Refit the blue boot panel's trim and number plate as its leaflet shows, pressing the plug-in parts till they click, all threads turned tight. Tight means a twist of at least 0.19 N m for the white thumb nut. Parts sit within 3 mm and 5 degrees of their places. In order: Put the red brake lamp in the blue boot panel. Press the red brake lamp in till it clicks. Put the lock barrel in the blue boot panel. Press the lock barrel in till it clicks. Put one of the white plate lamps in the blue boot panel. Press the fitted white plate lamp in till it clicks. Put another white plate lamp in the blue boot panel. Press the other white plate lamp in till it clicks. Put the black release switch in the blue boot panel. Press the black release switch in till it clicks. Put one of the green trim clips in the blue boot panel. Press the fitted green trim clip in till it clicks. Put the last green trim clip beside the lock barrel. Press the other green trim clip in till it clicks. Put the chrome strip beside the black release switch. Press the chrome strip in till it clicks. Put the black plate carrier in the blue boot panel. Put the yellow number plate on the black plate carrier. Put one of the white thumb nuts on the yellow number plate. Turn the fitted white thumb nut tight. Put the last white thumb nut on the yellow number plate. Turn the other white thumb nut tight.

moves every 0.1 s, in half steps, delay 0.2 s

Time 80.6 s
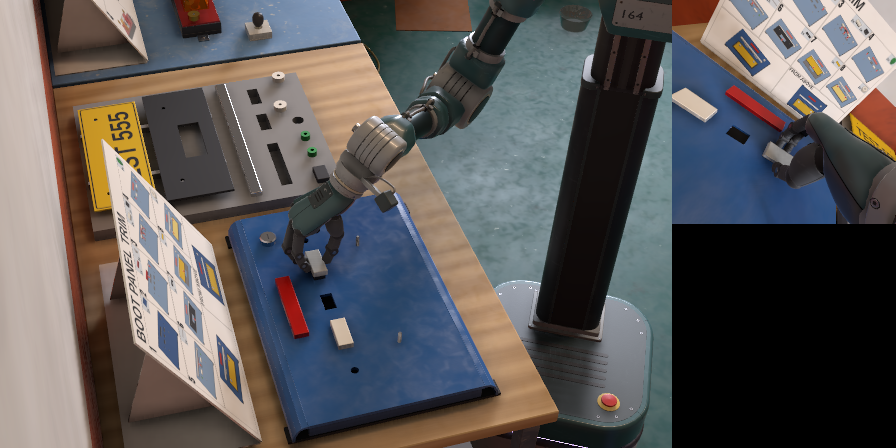C543 R498804549500600496405499469020t515529624i524564625m506564625r490543556l478542551e562779629

R503506502
hold
hold
hold
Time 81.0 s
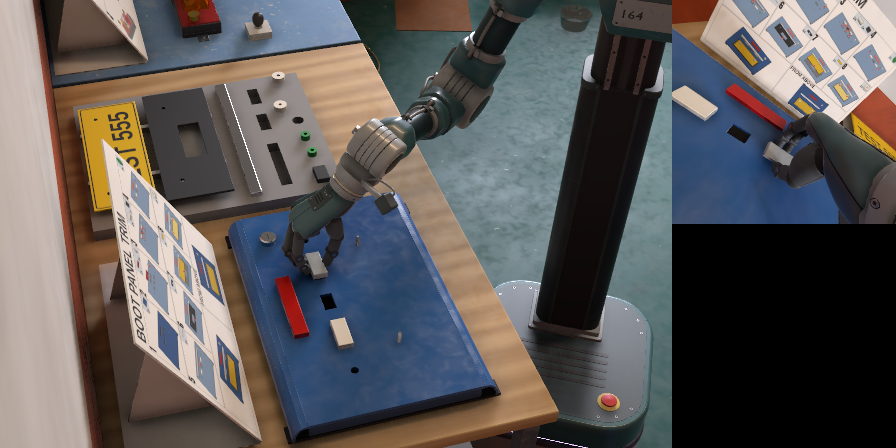C543 R498806549500600496405499469020t515529624i524564625m506564625r490543556l478542551e562780629

Rt500504499i500498499m500497499
Rt500499500i500499500m500499500
Ri500501500m500501500
Rt500498500i500502500m500502500
Rt500498500i500502500m500502500
Rt500497500i500503500m500503500
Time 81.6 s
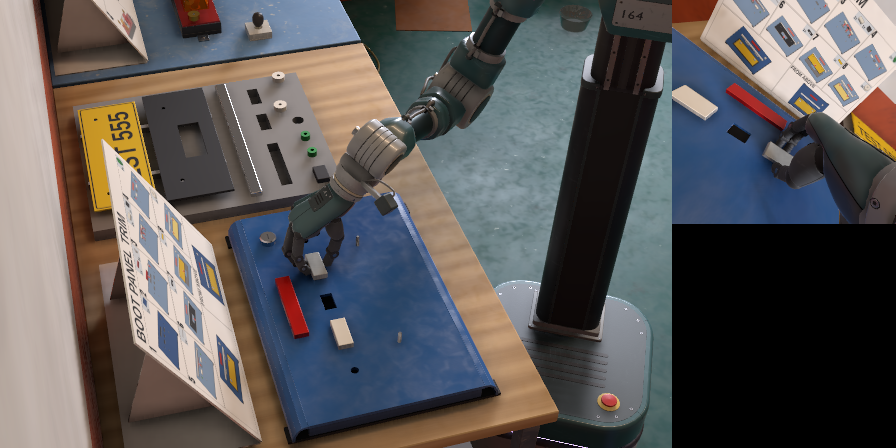C543 R498806549500600496405499469022t515528624i524565625m506565625r490543556l478542551e563780629

Rt500496500i500503500m500504500r500500501l500500501
Rt500497500r500498503l500500503
Rr500498506l500499503
Ri500501500r500499504l501498505
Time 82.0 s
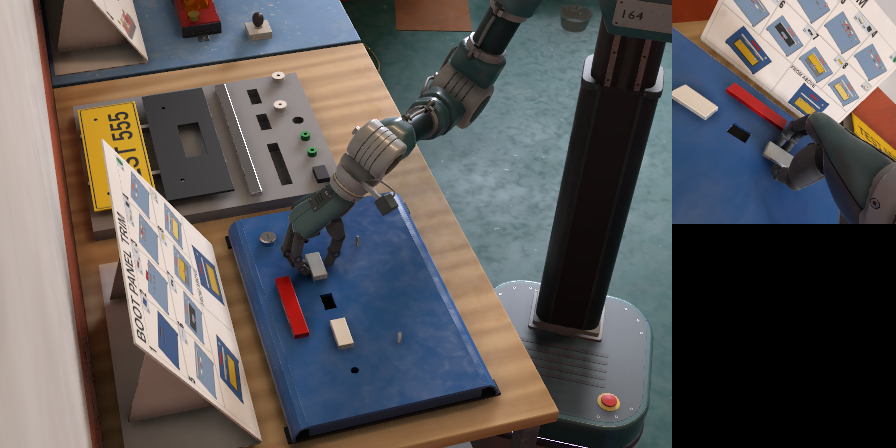C543 R498806549500600497405499469030t515524624i524569625m506569625r490543557l478542552e563780629

R503492500l500499503
R503480500r500500502l500500503
R508474503l500500502
R520480510r500500502
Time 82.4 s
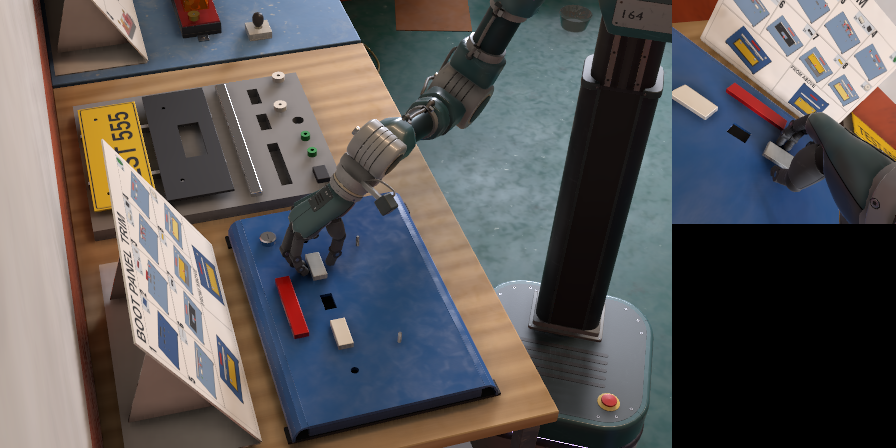C543 R499805549500600496405499469032t514523624i524570625m506570625r490541562l478540556e562780629

R529492511r500500502
R530502509r500500502l501500501
R521510505
R512514504r500499501
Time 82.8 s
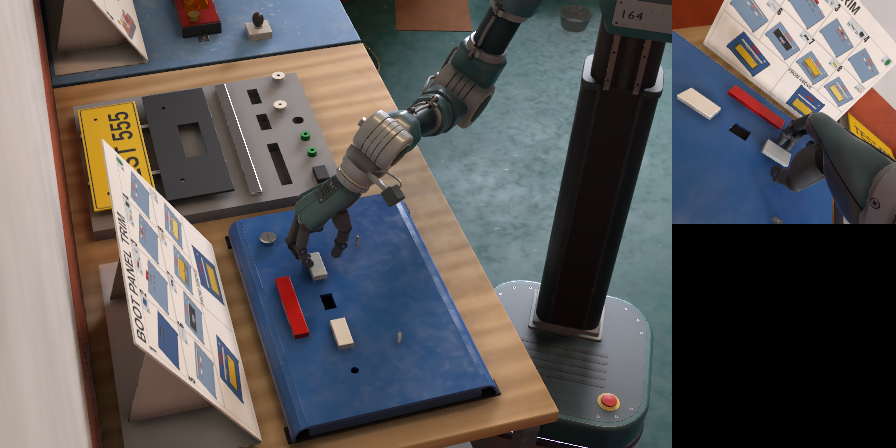C543 R502802551500600496405499469032t514523624i524570625m506570625r490541564l478540558e564780630

R505516504r500499501l500499501
R503520502
R503524502
R505530504
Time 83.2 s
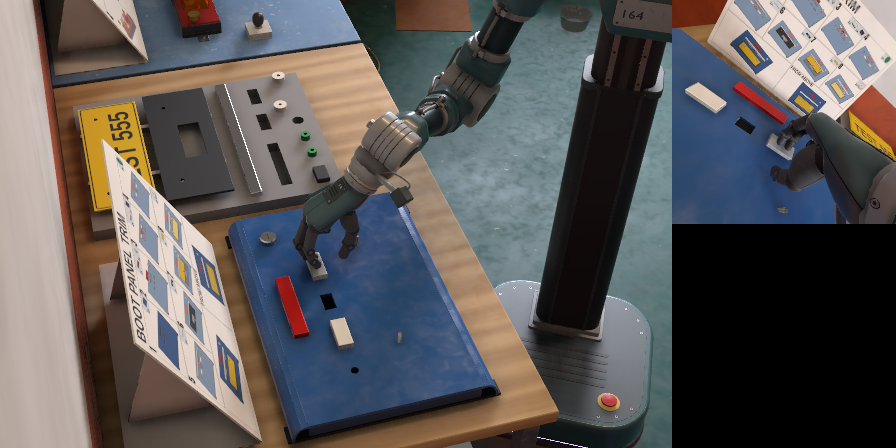C543 R504804551499600496405498469032t514523624i524570625m506570625r490540566l479540559e566781631

R505532504
Rm501502502
R508520503i500502501
R508504503i500503502m501504503
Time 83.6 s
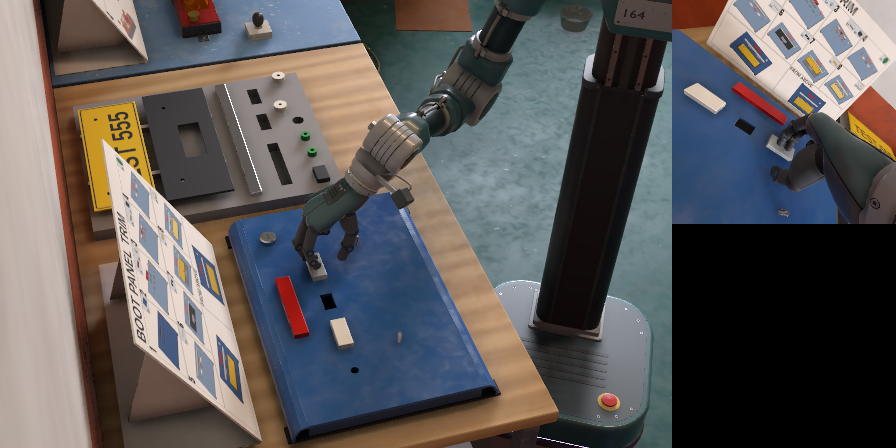C543 R503804551497600495405496469030t514523624i524569624m506569624r490540566l478539560e566781632

R506482502
R504462501i499502501
R503450500i499500500
R503456502i500499499m499499499
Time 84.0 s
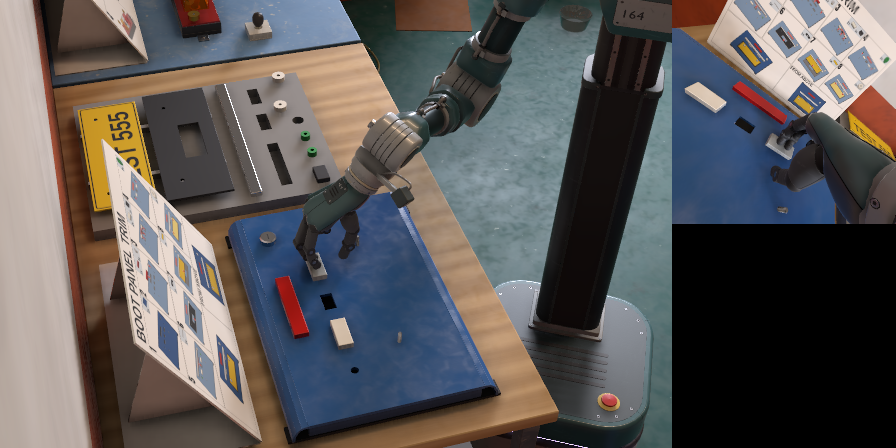C543 R504803551499600496405498469033t514523624i524571626m507571626r490540566l478539560e566781631

R503472502m499498499
hold
hold
hold
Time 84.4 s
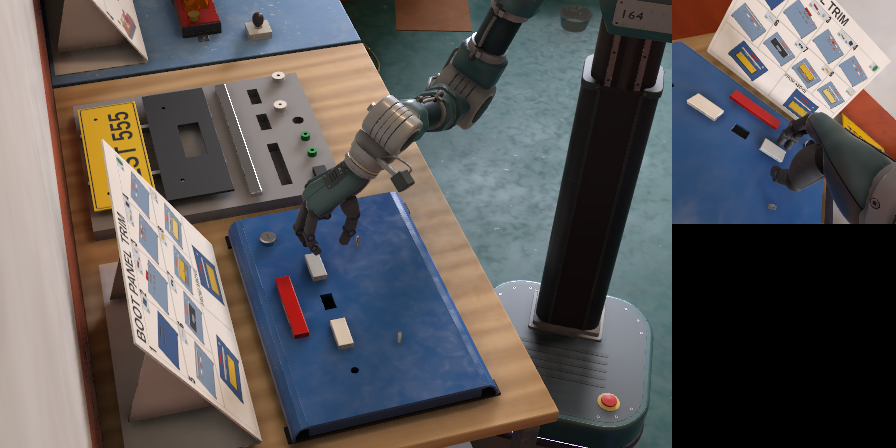C543 R504795551500600496405498469033t514523624i524571625m506571626r490540566l478539560e563780629

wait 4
R501486506t501497500i500503500m500503500
R502474514
R500468534t500498500i500502500
R499474556e494494543
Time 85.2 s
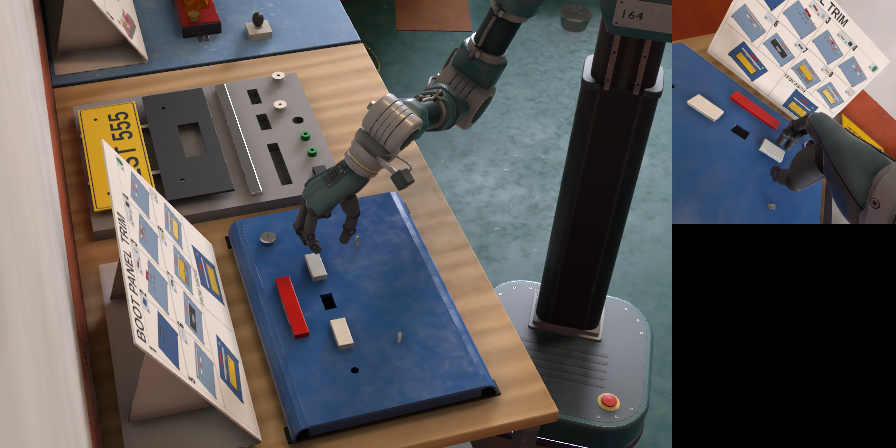C543 R504795551500600497405499469033t515523624i524571625m506571626r490540566l478539560e563780629

R496482581
R495490595502502501500
R496498605
R496500608503502500500
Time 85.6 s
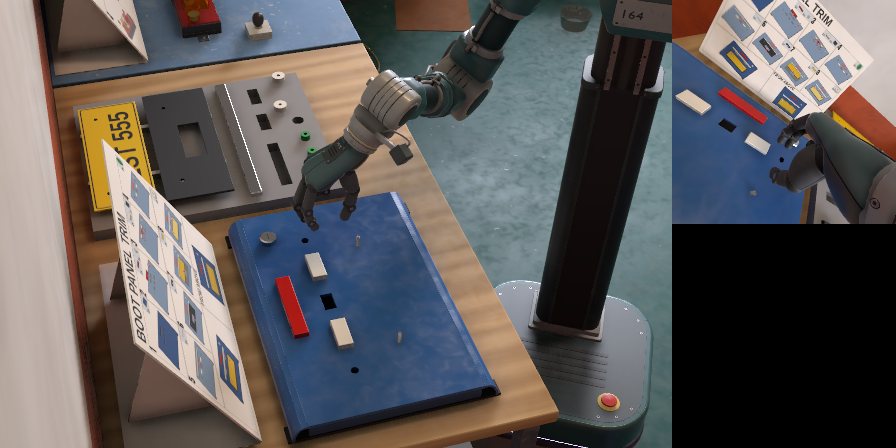C543 R503789561500600496405499469038t515521624i524573625m506573626r490540566l478539560e563779636

R495500610503502500500
R493498609
R495502610503502502500
R494506607503502502500e543474580
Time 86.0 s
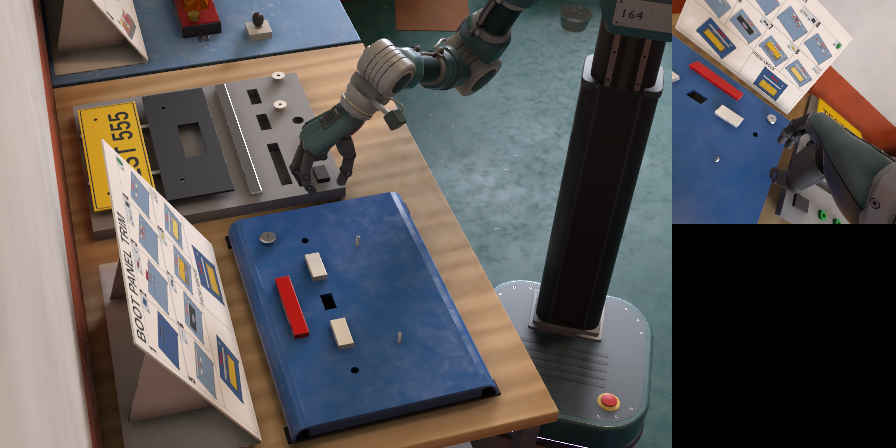C543 R502789585500600498404499471038t515521624i524573625m506573626r490540566l478539560e571776657

R497522596e548474570
R497538579e541468566
R499552553e528468557
R499552529e516476536
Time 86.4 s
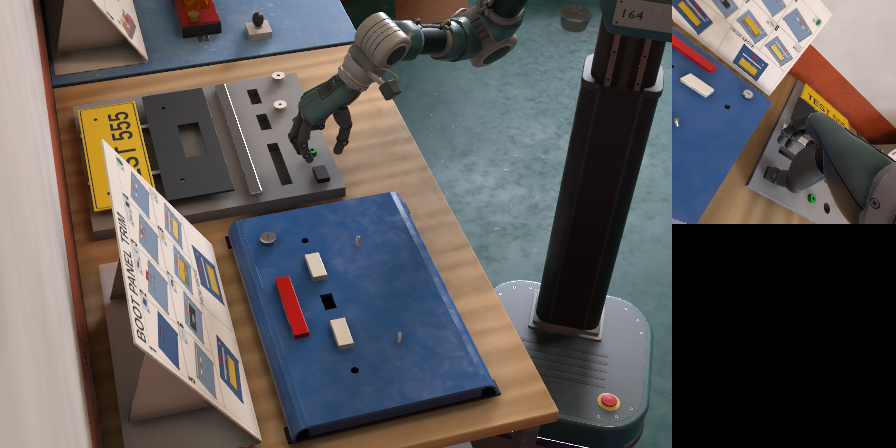C543 R501791603499600499404498471038t515521624i524573625m506573626r490540566l478539560e578772668

R500544510e507488517
R502530501e502492511
R501516498e495494506
Re496496502
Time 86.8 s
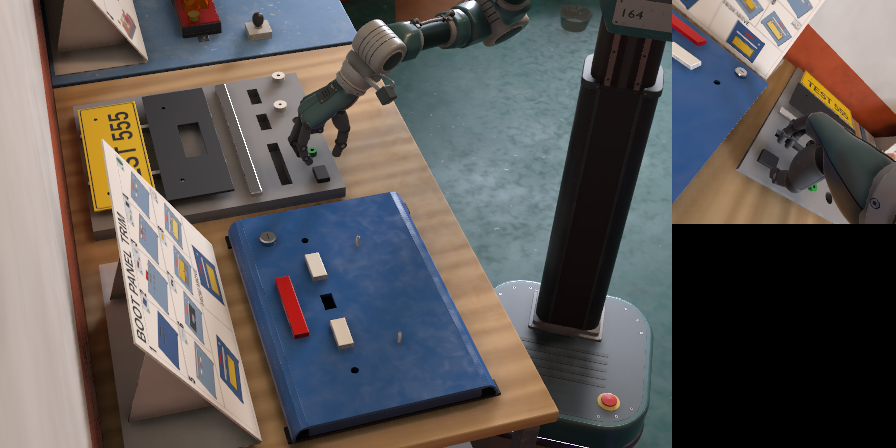C543 R501802611499600499404499471038t515521624i524573625m506573626r490540566l478539560e583767677

hold
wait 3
R502500497
hold
hold
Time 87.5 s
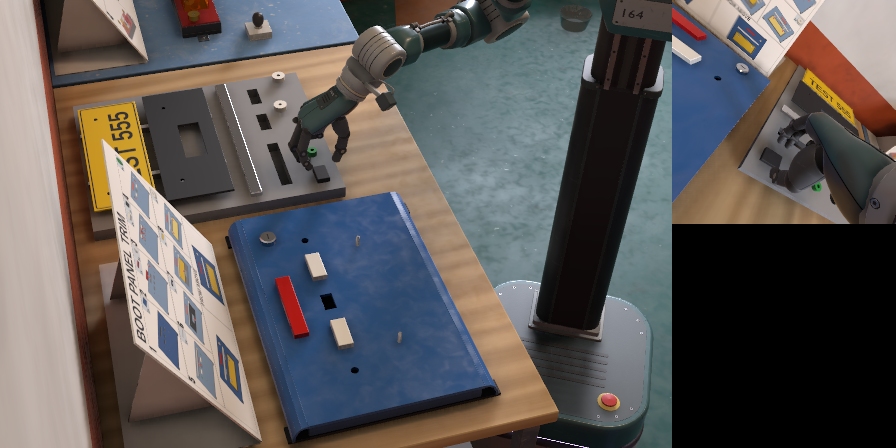C543 R500803611499600499404499471038t515521624i524573625m506573626r490540566l478539560e583767677

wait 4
R500508497502502501500
R500516497
R501524496e497500500
R501526498e494494508
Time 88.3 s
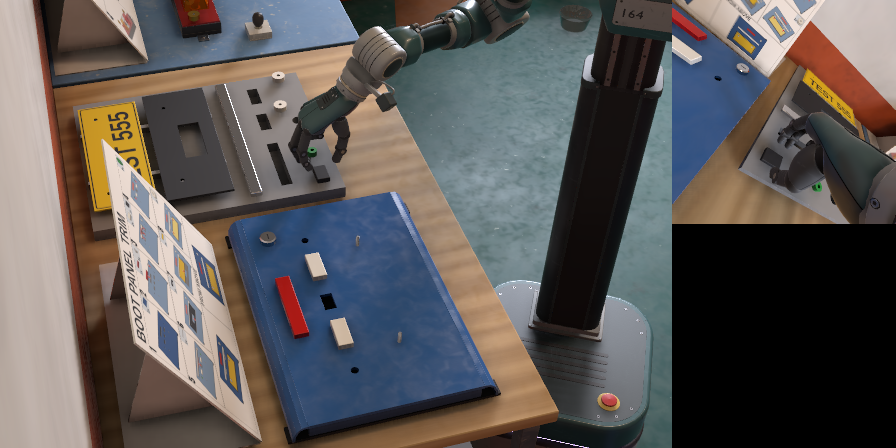C543 R500803611499600499404499472038t515521624i524573625m506573626r490540566l478539560e583767677

R501524498e489490512
R501518498e490490510
R503510500e493492507
hold
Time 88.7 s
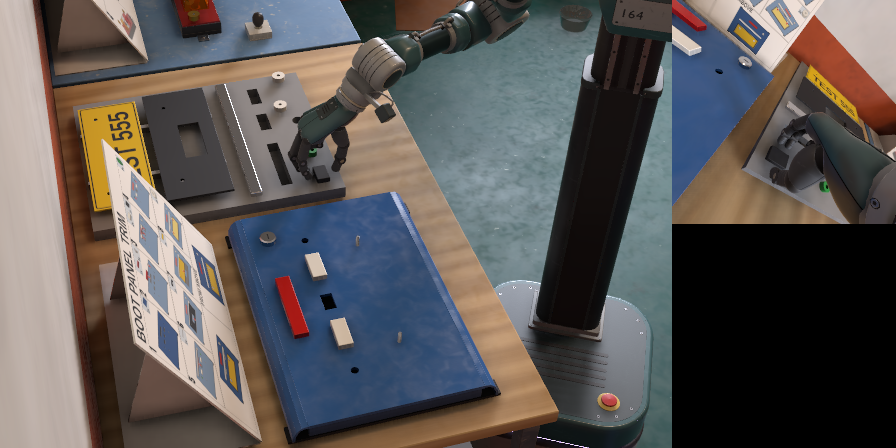C543 R500809611499600500404499472038t515521624i524573625m506573626r490540566l478539560e582766678

hold
R501502498
Rt500499500
Rt500505500i500495500m500495500
hold
Ri500495500m500495500
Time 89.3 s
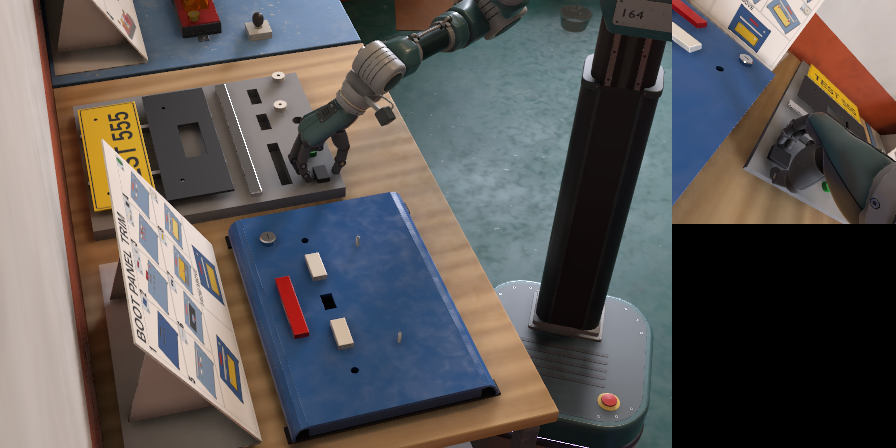C543 R500809611499600500404499472037t515521624i524573625m506573626r490540566l478539560e582766679

Rt500505500i500495500m500494500
Rt500505500i500495500m500495500
Ri500495500m500494500
Rt500506500i500495500m500499500
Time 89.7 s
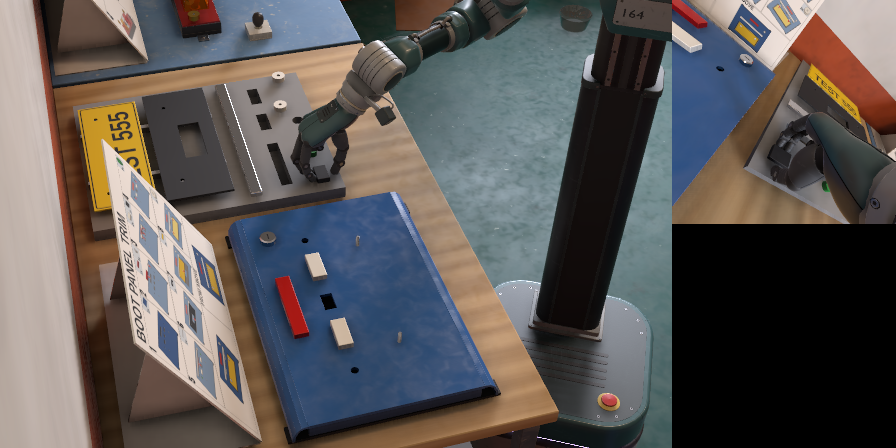C543 R501809611499600500404499472027t515524625i524566625m506566626r490540566l478539560e582766679

Rt500506500i499500500
Rt500504500i500501500
Rt501505499i499496499m500495499l500500499
Rt501509497i499492498m500493497r500500497l501500498
Rt501511497m500493497l501500497
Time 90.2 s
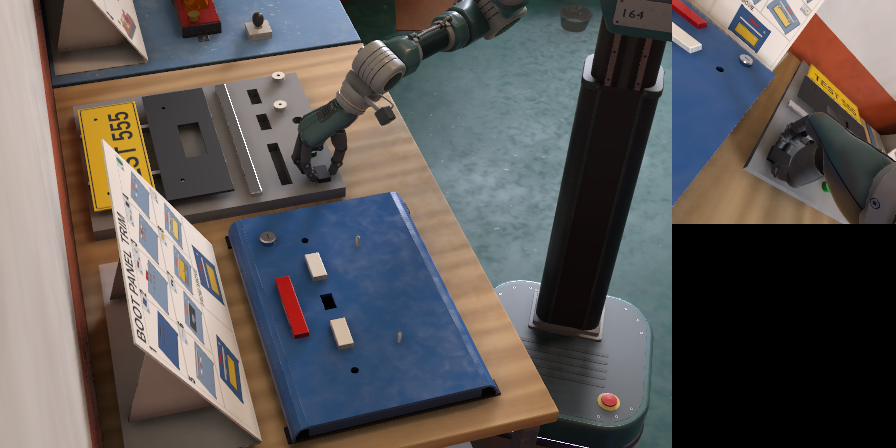C543 R500809610499600500404499472022t514527625i524565626m506565626r490540566l478539560e582766679

Rr500500497
Rm500495498r500500497l501500497
Rr500500497
hold
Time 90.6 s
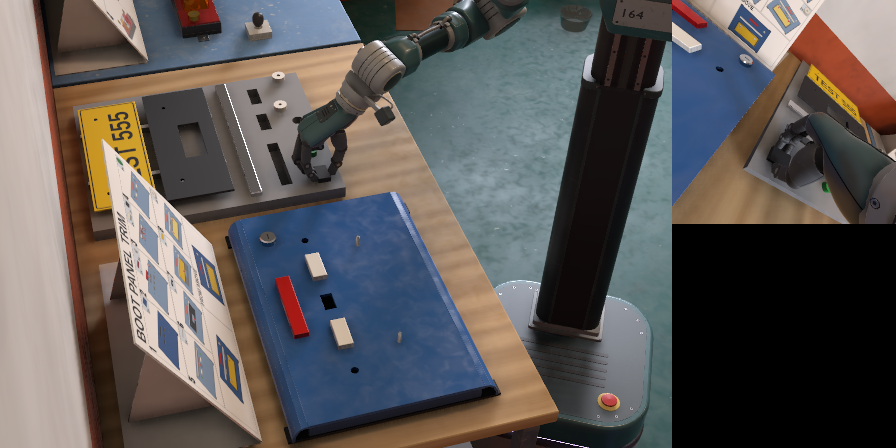C543 R500809610499600500404499472020t515527625i523562626m506562625r490540563l479539557e582766679

Rr500500497l500500498
hold
R503496500
R503488500r500501498l500501498
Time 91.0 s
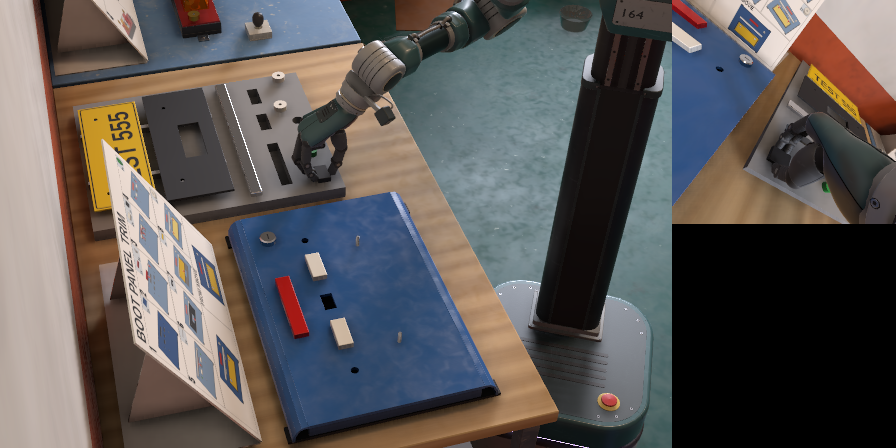C543 R500809610499600500404499472020t515528625i523562626m507562625r490539559l479539554e582766679

R501476498
R501466498
R502454497r500501499l500501499
R503444490
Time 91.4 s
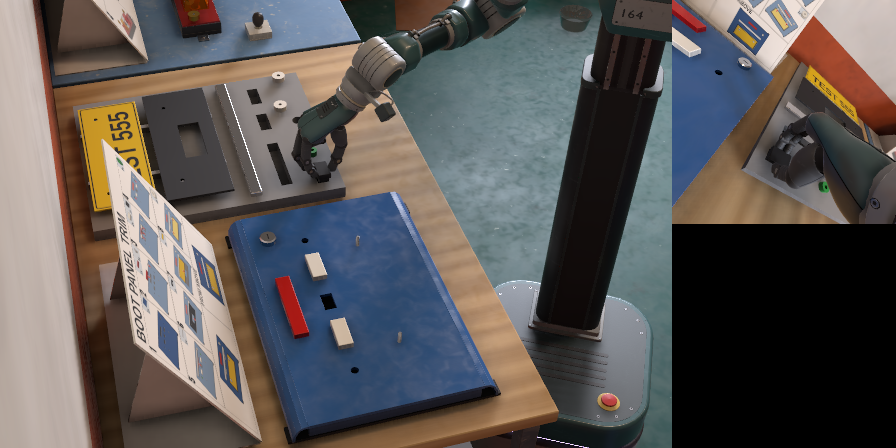C543 R500805610499600500404499472020t515528625i523562626m507562625r490540557l479540552e581765679

R503440462
R505446432r499502499l500501500
R505466405e433526439
R507486391e433528425
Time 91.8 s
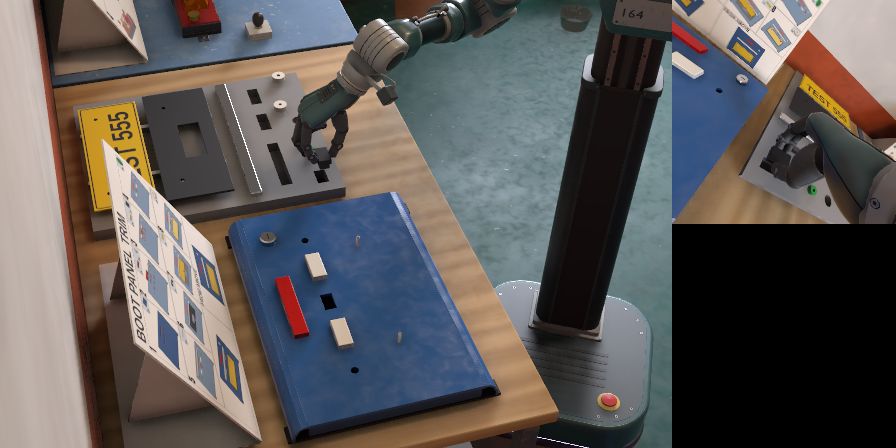C543 R501794604498600499404498472020t515528625i523562626m507562625r490542556l478541551e574766676

R507498384e438528416
R507500384
R509500385
R509500385
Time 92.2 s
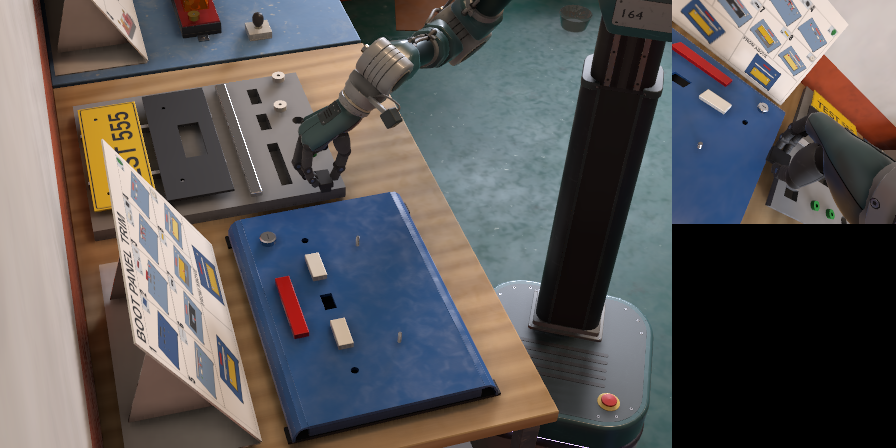C543 R501793582498600500404498472020t515528625i523562626m507562625r490543556l478542551e562772660

R509498385498498499500
R509498385
R510498387
R509500388
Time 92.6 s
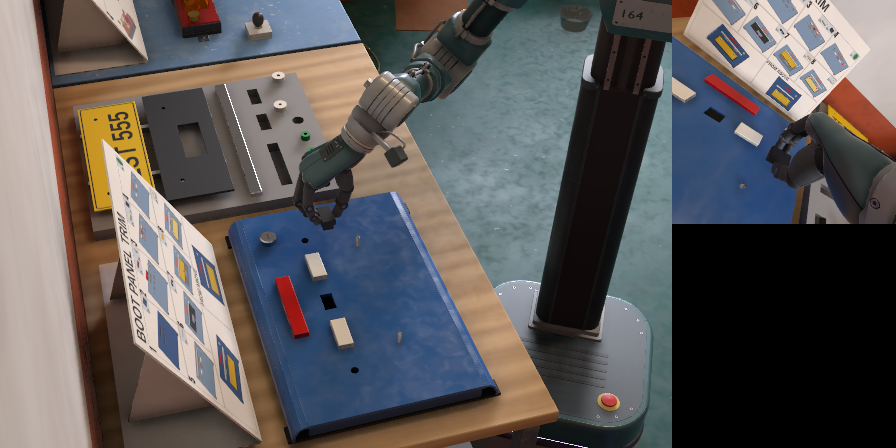C543 R502793562499600500404499472020t515528625i523562626m507562625r490543556l478542551e556775644

R508500393e483494404
R509504403
R508518427
R507532453
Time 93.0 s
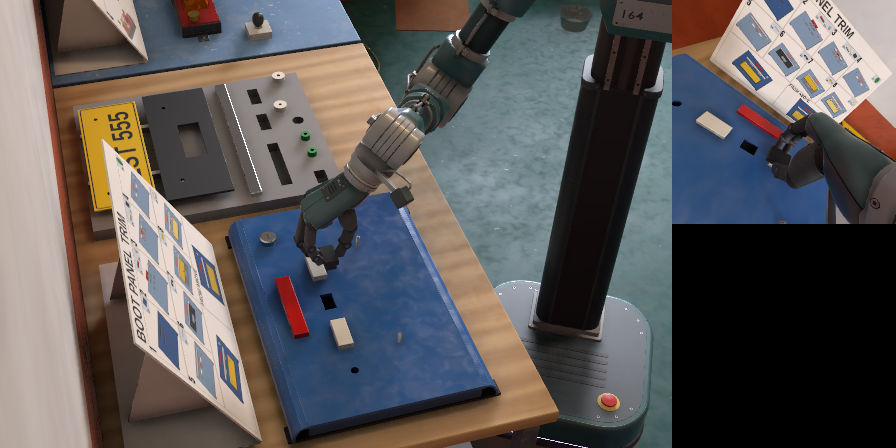C543 R503793537499600500404499472020t515528625i523562626m507562625r490543556l478542551e551774619

R505536479
R502528494
R503516502
hold
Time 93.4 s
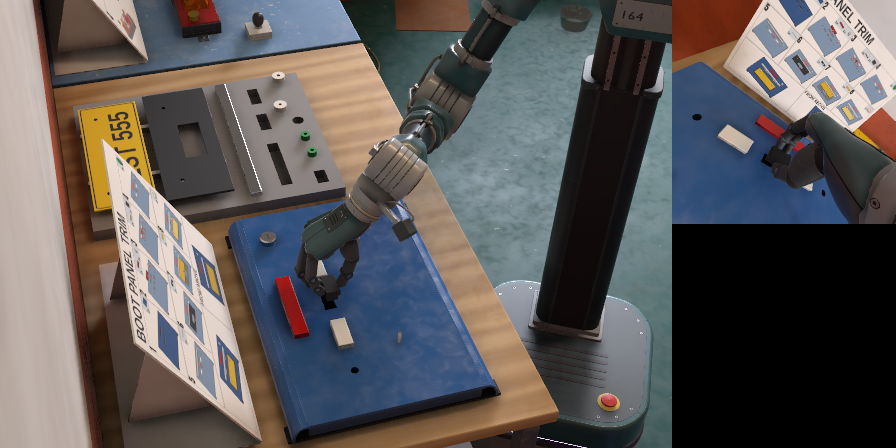C543 R504799531499600500404499472020t515528625i523562626m507562625r490543556l478542551e553775615

hold
hold
hold
hold
R503498502
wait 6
R499502502
R499506502
R498508503
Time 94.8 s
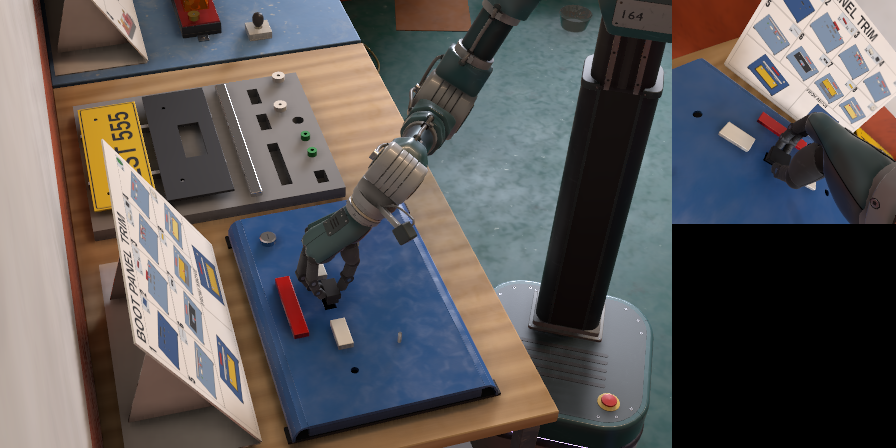C543 R504801531499600499404499472020t515528625i523562626m507562625r490543556l478542551e554775615

R499506502
hold
R502500501
hold
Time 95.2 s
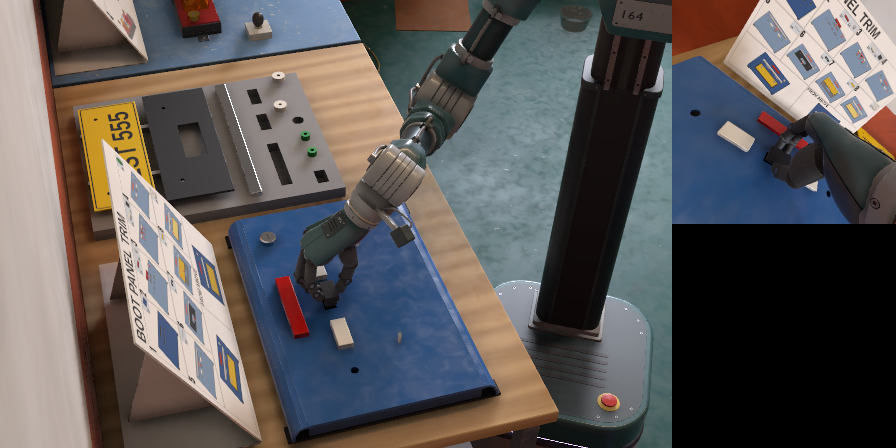C543 R503802531499600499404499472020t515528625i523562626m507562625r490543556l478542551e554775616

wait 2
R504500501500502500500
hold
R502502501
R502502501
R502504501
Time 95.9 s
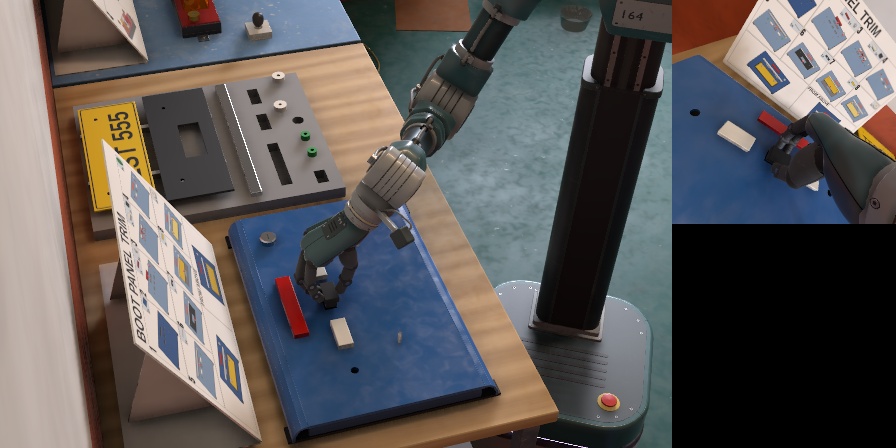C543 R503803531499600499404499473020t515528625i523562626m507562625r490543556l478542551e554775615

R503504502
R502504501
R502502501
hold
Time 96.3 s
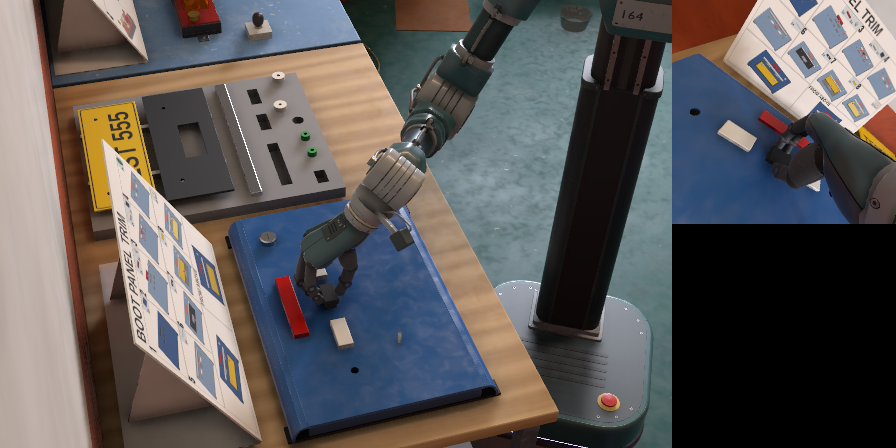C543 R503804531499600499404499473020t515528625i523562626m507562625r490543556l478542551e554775615

R503500502
hold
hold
R502498501
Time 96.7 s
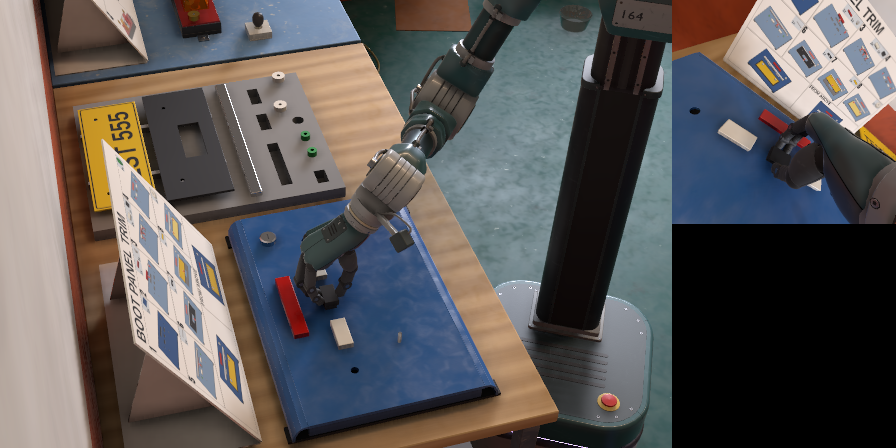C543 R503804531499600499404499473020t515528625i523562626m507563625r490543556l478542551e554776616

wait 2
R502502501
R502504501
R502506501
R502504501
hold
